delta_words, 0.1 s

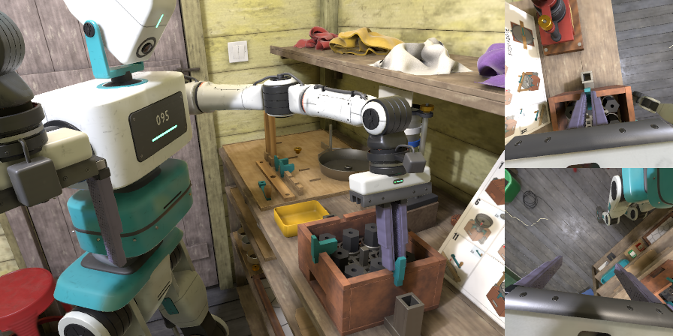R -232 266 317, 0 100 0, 61 0 79, 128. L 223 427 530, 6 98 -21, -96 0 -26, 11. Base. Camera 1403, -3 40 92, 100 7 0

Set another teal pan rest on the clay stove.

R right 0 L down 1 tipaway 0 open 15 B500500500
